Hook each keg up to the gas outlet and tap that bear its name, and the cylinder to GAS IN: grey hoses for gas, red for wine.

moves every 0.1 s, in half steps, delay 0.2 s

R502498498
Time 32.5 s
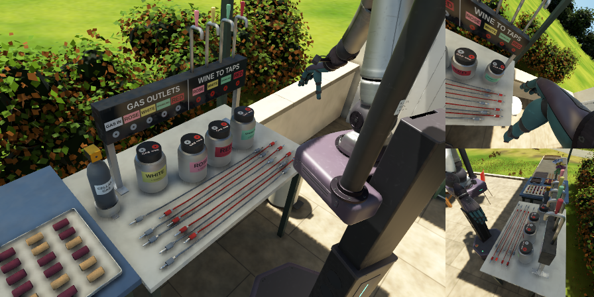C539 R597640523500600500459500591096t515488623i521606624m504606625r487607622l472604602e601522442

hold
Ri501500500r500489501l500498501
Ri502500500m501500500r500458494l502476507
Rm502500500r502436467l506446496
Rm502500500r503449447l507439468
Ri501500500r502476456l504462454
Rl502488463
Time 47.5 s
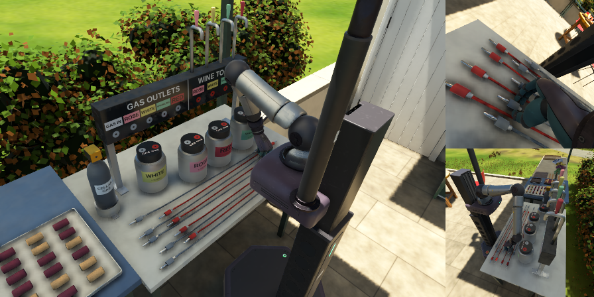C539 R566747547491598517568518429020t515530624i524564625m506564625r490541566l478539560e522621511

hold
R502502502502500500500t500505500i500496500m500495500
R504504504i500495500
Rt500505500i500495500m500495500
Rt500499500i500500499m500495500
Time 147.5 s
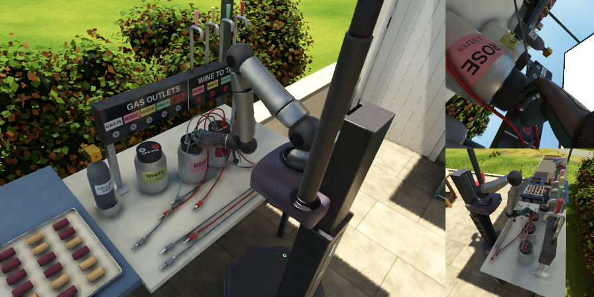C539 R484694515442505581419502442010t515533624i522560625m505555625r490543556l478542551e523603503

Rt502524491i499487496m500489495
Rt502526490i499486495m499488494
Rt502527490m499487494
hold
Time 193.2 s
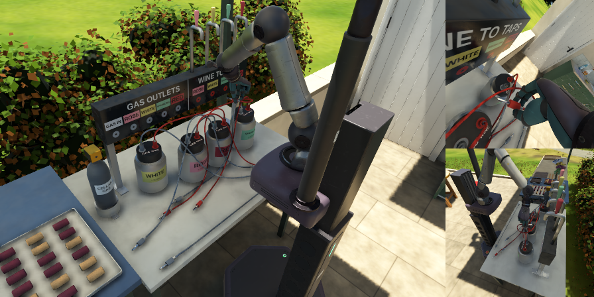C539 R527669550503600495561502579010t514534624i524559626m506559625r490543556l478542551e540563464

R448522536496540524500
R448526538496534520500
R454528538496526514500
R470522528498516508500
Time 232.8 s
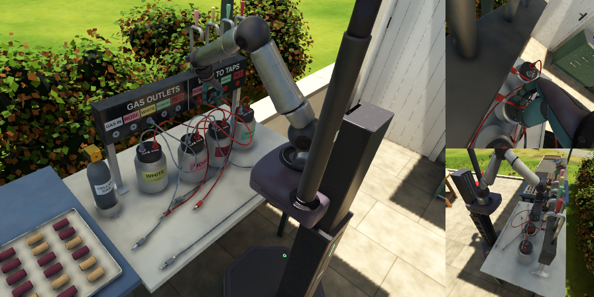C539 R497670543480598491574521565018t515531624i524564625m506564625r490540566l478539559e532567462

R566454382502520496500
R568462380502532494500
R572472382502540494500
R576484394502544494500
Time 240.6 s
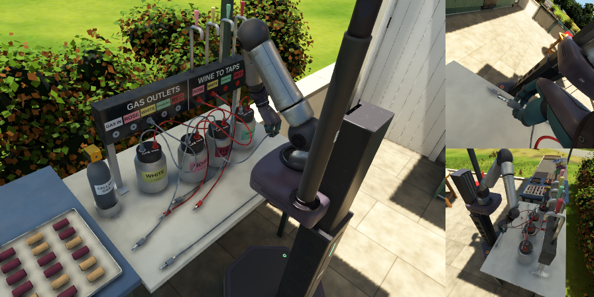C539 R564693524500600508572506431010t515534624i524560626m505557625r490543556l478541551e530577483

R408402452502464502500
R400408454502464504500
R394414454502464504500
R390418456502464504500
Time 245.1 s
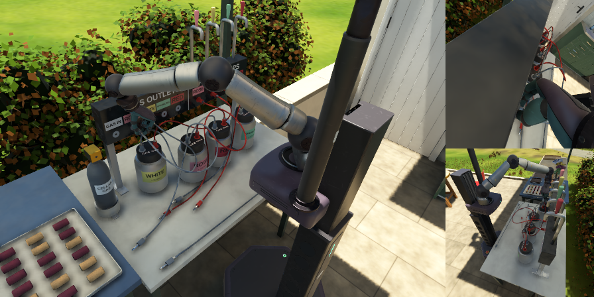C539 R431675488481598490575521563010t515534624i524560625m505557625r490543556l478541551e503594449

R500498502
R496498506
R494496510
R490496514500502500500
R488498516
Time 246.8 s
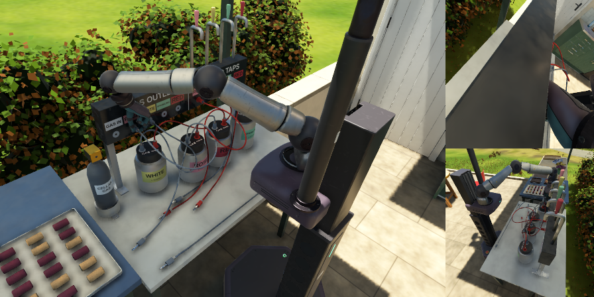C539 R426675493480598491578521559010t511535624i524560626m504559625r490543556l478541551e498603454

R510498494
R510498494
hold
R508498496
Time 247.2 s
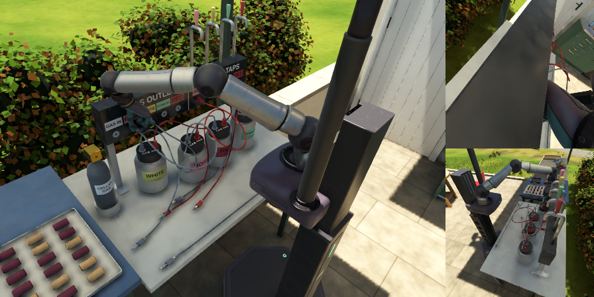C539 R426675493480597491577522560010t513534624i524560626m505558625r490543556l478541551e500600452

hold
hold
hold
R504498498t504524490i497487495m500488494r500500501
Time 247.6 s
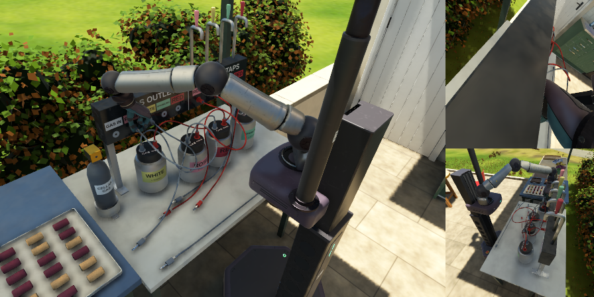C539 R426675493479597491577522560010t514534624i524560626m505558625r490543556l478541551e500599452

R502498500t503512496i498494498m501496498r500498503l500500503
Rt502499499i499503499m501504499r500498506l501498507
Rt501494500i500505500m501507500l500499505
Rt501493500i500505500m500508500l500499503
Rt501494501i500504500m500505501r500500502l500500502
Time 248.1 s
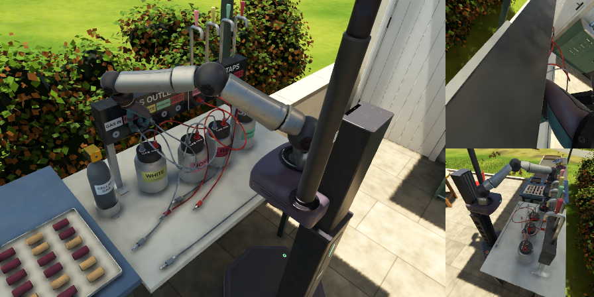C539 R426675492479597491577522560014t514533624i524562625m506561625r490541560l479540555e500599452

Rt500498500i500501500r500500502
Rm500499500r500500502
R506494498t500505500i500499500r500500503l501499502
R512488496t501511498i499495499m500495498r500500501l501500500
R518476492t500503499i500498499m500497499r500500501l500500501
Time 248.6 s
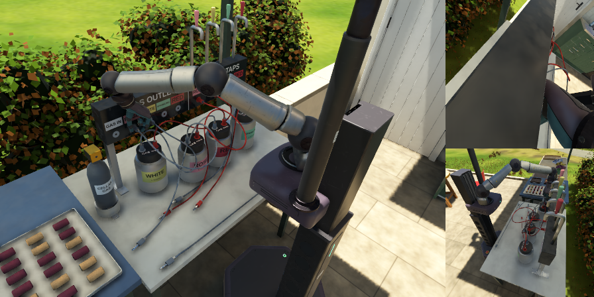C539 R426675492479597491577522560024t515527624i524566625m506567625r490541564l478540558e500600452

R526466488t501510497i499493499m500493498r500500498l500500498
R538454476t499495501i501501501m500501501r500500501l500500501
R550450458498498498500
R560446436496494496500t499493502
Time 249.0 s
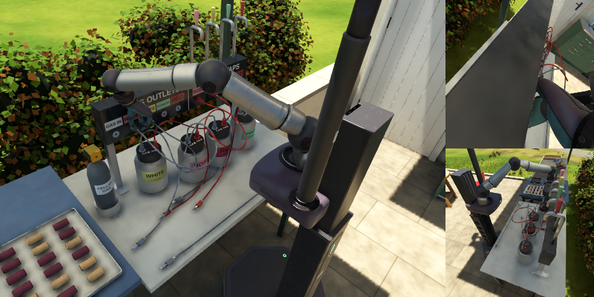C539 R429671491479597491577522560010t516536622i523561624m506561624r490541564l479539558e503594450

R566444416492490494500
R568446406486482494500
R568452402480474494500
R564462404476466496500
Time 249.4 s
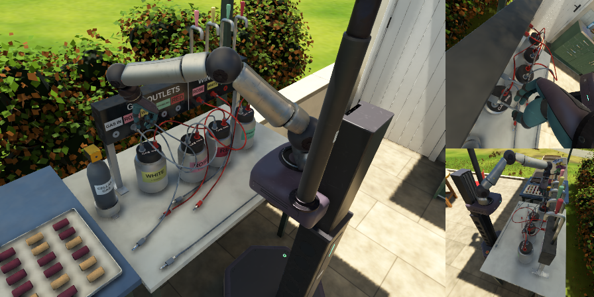C539 R436664482481598489576522561019t515530624i524564626m506564625r490541566l479539560e510584445

R562470406472462496500
R560480408472460496500
R558488410472460498500
R558496412472460498500
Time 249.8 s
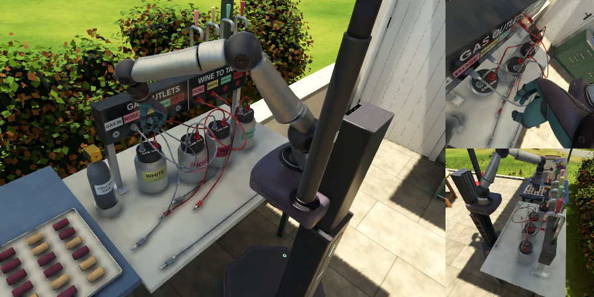C539 R447657466486596474565528570020t515529624i524564626m506564625r490541566l479539560e521573441

R558504416472460500500
R562514418470460502500
R562524420472460504500
R566536422472462504500
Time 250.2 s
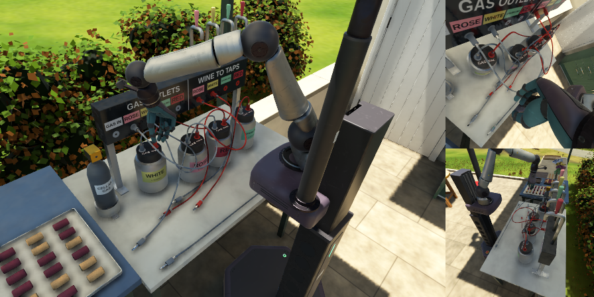C539 R456656450495590457548540578020t515529624i524564626m506564625r490541566l479539560e531566441

R568548424472460506500
R572560428474460508500
R574572432474460510500
R576582434476462512500
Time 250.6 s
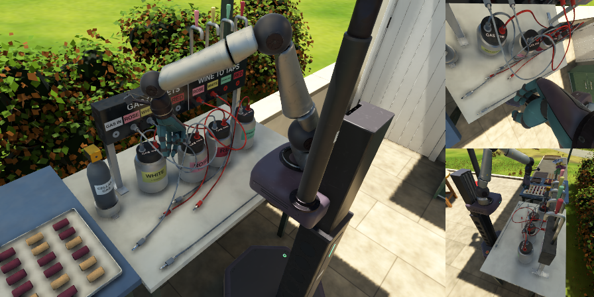C539 R468662435506581442527555579020t515529624i524564626m506564625r490541566l479539560e539561442

R578592440478462516500
R578600446482462518500
R576606454486464520500
R574610464490466524500
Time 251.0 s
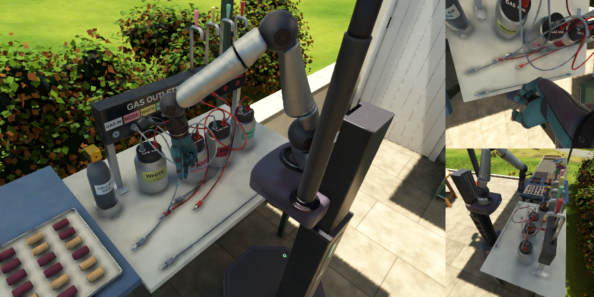C539 R479674425513574434508566575020t515529624i524564626m506564625r490541566l479539560e541560443

R572614472492466526500
R570616484498466528500
R564616496502466532500
R556610510508468534500
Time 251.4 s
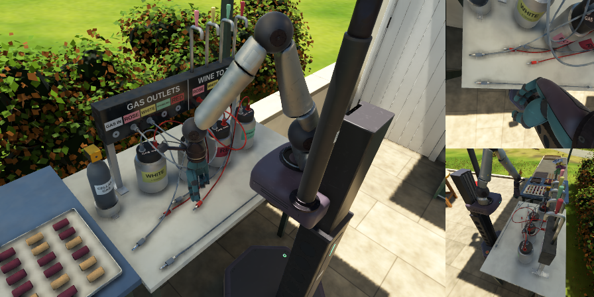C539 R491692418518571432484570569020t515529624i524564626m506564625r490541566l479539560e537562444

R546602524514470534500
R532588540518472534500
R520572556522472534500
R508558572526474532500
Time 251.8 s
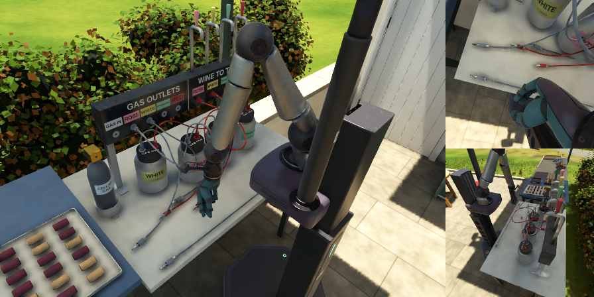C539 R500711419518576438459563566020t515529624i524564626m506564625r490541566l479539560e525570443

R498546582530476530500e454556432
R488538592534478528500e458556432
R480530598536478528500e460558438
R472526604538480526500
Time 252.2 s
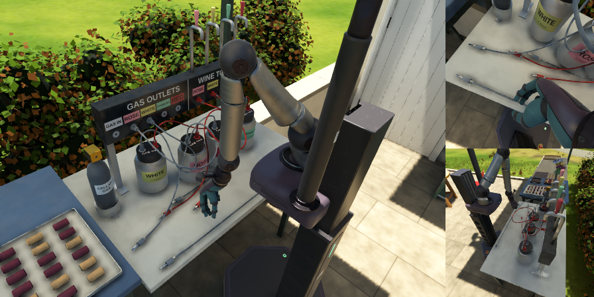C539 R502723430512586451439545565020t515529624i524564626m506564625r490541566l479539560e515579436

R468524606540480522500
R464526604540480520500
R466532598540478516500
R470542582536480514500
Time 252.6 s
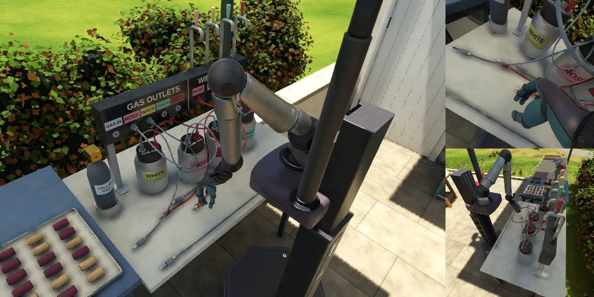C539 R497729449503596473425520563020t515529624i524564626m506564625r490541566l479539560e507591426

R476552562530484510500e460602456
R486548538520490506500e472590462
R494532520512494504500e484558472
hold
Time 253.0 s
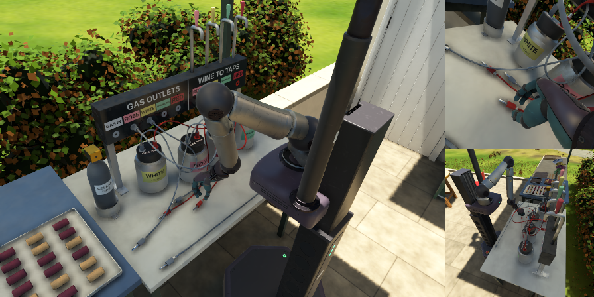C539 R492736463498600492418503557020t515529624i524564626m506564625r490541566l479539560e500607420

hold
hold
hold
hold
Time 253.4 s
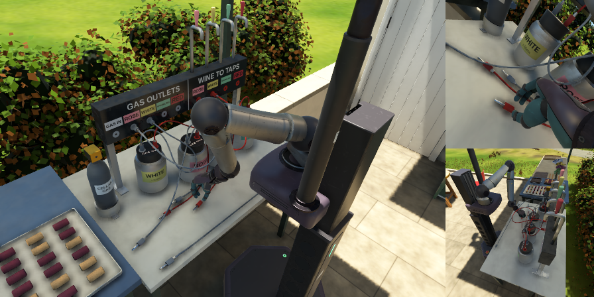C539 R491739465497600496417500555020t515529624i524564626m506564625r490541566l479539560e499610419

R502512498500502500500
R502526498
R502536498
R502536498
R502530500
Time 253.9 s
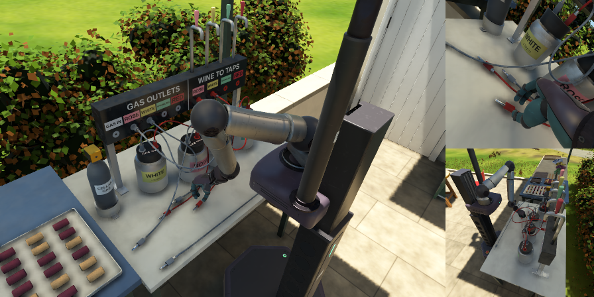C539 R491741464497600496417500556020t515529624i524564626m506564625r490541566l479539560e499612418

R502524500
R502516500
R502510500
hold
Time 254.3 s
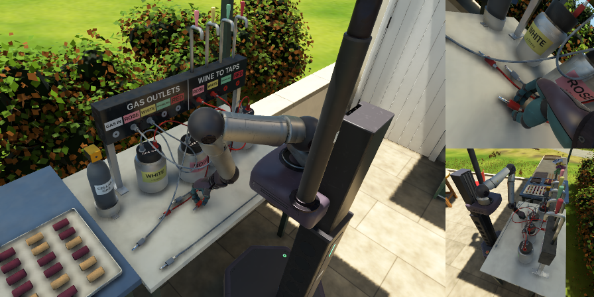C539 R491746464497600496417500556020t515529624i524564626m506564625r490541566l479539560e497618418

R502502500
hold
Rm500501501
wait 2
Rt500505500i500494500m500496500
hold
Rt500505500i500494500m500495500
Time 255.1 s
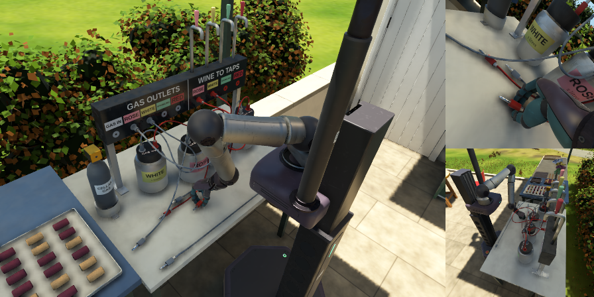C539 R491747464497600496417500556020t515529624i524564626m506563625r490541566l479539560e497619418

Rt500500499i499499499m500495500
Rt501505499i499496499m500499500
Rt502513496i498493498m500496498r500500498l500500498
Rt502521493i498490497m500494497r500500497
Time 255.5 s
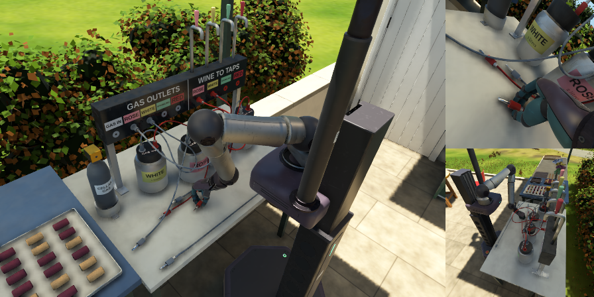C539 R491747464497600496417500556014t515530625i524560626m506559625r490541566l479539560e497619418

Rt502522492i498489496m500493496l501500497
Rm499492496r500500497
Rr500500497l501501498
Rt504520494l501500498
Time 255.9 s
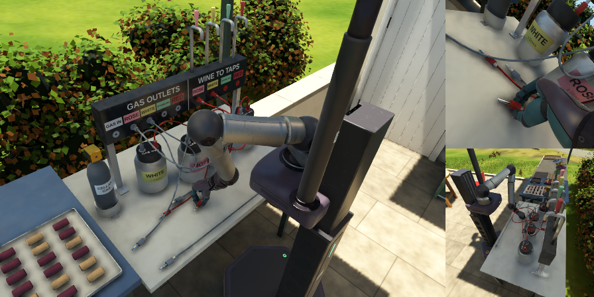C539 R491748464497600496417500556011t514533624i524559626m507559625r490541563l479539557e497619418

Ri498489496r500500497l500500498
hold
Rr500501497l500500498
R504498498498502498500t504524491i497486495m500490496l500501498
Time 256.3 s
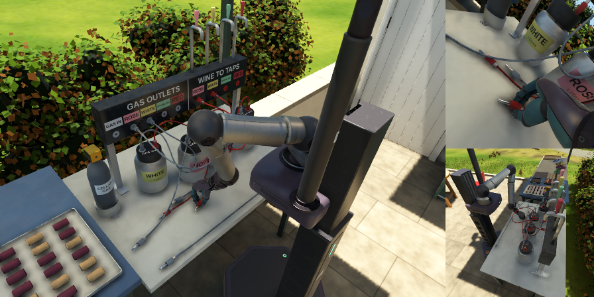C539 R491748464497600496417500556011t514533624i524559626m506559625r490541560l479540555e497619418

R512478492496506496500t504526489i497485494m500488495r500501498l500501498
R522456484494514494500t504527489r499501498l500501498
R534438478490522490500i497484494
R540432472486530486500t504524491i497486495m499489495r499501499l500501499e542394502
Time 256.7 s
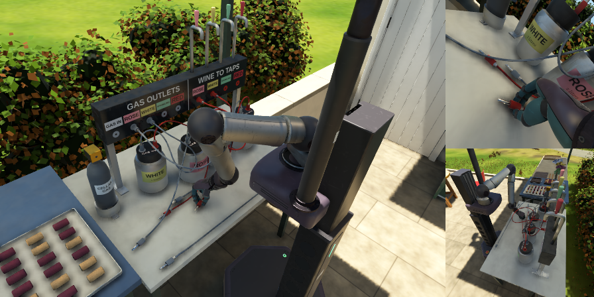C539 R491746464498600495418501558010t514534624i524559626m506559625r490542557l479541552e497618419

R546436472484536482500t503520493i497488496m499491496r500501499l500501499e548392506
R548440472484540480500t504521493i497487496m499490496e554398506
R550446474484542478500t504524491i497486495m500489495e556408506
R550450476484542478500t504527489i497484494m500488494
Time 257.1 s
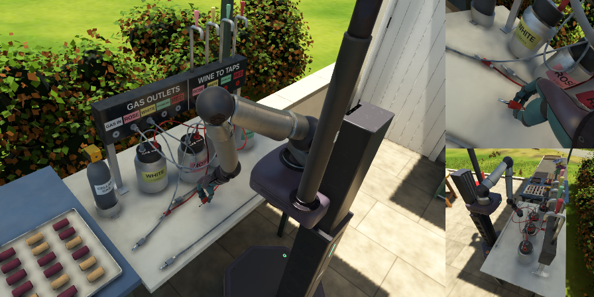C539 R498736459504599487430512570011t513534624i524559626m506559625r490543556l478542551e503602419

R548452478486542478500t505528489m500487494
R548454482486542478500m499487494
R548454484488542478500i496484494
R550454486488542478500
